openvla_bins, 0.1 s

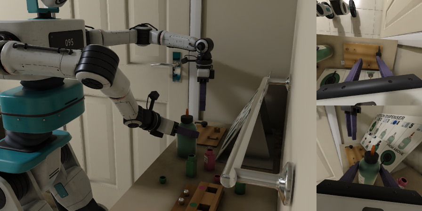R 107 95 1152, 72 24 65, 62 21 -76, 73. L 192 2 1366, 1 96 28, 17 -27 95, 53. Base. Camera 503, -1 -96 -28

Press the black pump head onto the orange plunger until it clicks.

128 128 128 128 128 128 126 132 136 142 127 117 125 106 128 128 128
